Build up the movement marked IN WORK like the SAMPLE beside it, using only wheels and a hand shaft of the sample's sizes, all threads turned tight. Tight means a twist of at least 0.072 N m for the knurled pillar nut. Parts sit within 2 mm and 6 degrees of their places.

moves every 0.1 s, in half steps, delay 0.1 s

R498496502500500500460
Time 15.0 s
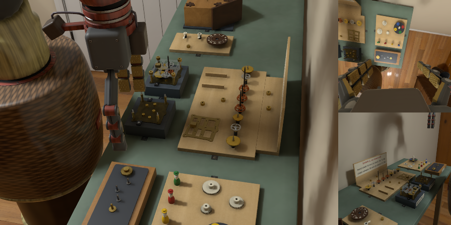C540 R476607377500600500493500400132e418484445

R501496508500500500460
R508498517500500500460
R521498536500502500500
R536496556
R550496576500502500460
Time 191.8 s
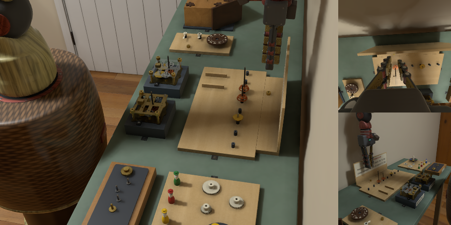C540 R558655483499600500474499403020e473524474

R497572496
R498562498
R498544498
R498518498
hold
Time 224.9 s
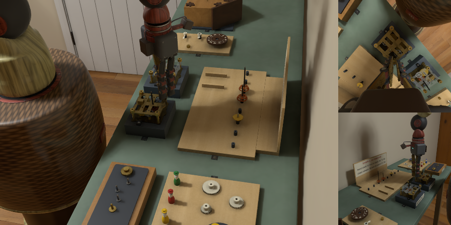C540 R486665472500600500446500584009e434505469

hold
R498498498500500500510
R498498498500500500507
hold
hold
hold
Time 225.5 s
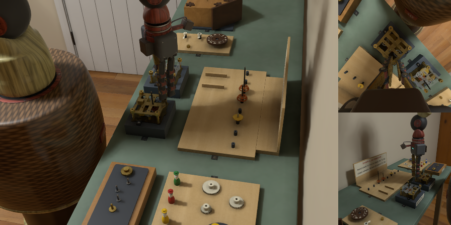C540 R486665472500600500447500585015e434505469

hold
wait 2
R498482498
R498464498500500500540
R498438498500500500540
R494420499500500500540
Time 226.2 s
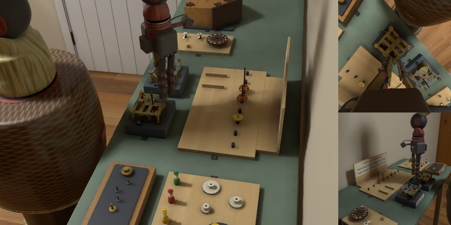C540 R487663472500600500447500585016e431504469

R480404505500500500540
R463400509500500500540
R445416513500500500540
R439438514502500500532
R447462511
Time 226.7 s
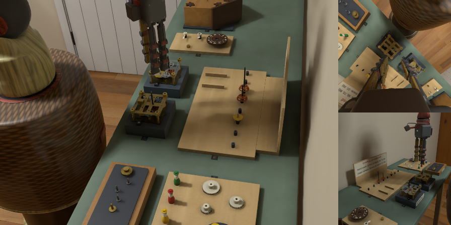C540 R482642473501600500448500585042e407496468

R463476507
R480488505
hold
R498496498500500502500
hold
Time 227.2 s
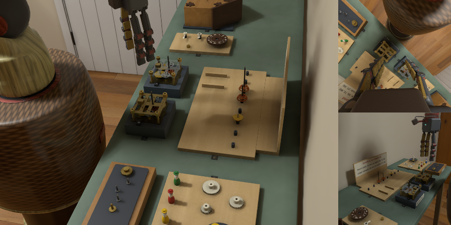C540 R472635475501600501448500585070e395495468

hold
hold
R498498498
hold
hold
hold
